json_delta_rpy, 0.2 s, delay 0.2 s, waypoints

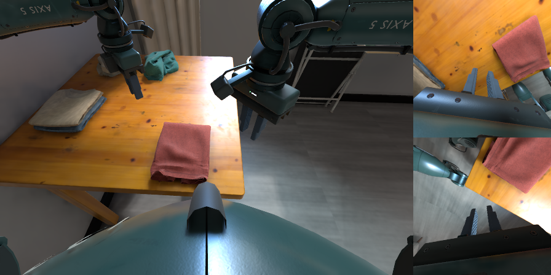R 363 -96 924, 0 1 -100, 77 64 1, 22. L 520 201 913, -1 0 -100, -77 -64 1, 22. Base. Head 0 50. Camera 107 0 1203, 64 0 -77, 0 -100 0

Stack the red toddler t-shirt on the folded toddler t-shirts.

{"right": {"position": {"x": -0.4, "y": 0.0, "z": 0.2}, "rotation": {"roll": -0.1, "pitch": 0.0, "yaw": 0.1}}, "left": {"position": {"x": 0.4, "y": 0.6, "z": 0.1}, "rotation": {"roll": 0.0, "pitch": -0.2, "yaw": 0.1}}, "base": {"forward": 10.7, "left": 48.0, "turn_left": -6.6}, "head": {"pan": 0.1, "tilt": 0.0}}
